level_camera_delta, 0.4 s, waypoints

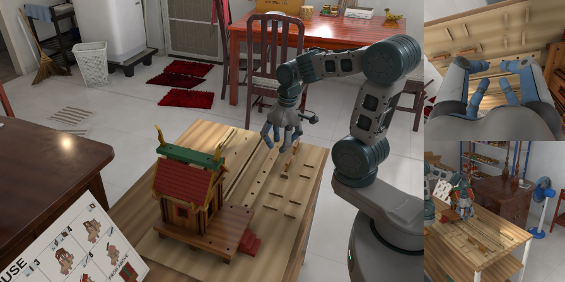R 216 670 949, -4 100 4, -99 -3 -15, 37, tips 0 -28 157, 28 0 157, 0 28 158, -28 0 157. Base. Camera 870, -1 57 82, 100 2 0

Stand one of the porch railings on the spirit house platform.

R559609578508479488501t500500500i500500500m500500500r500500500 B500500500
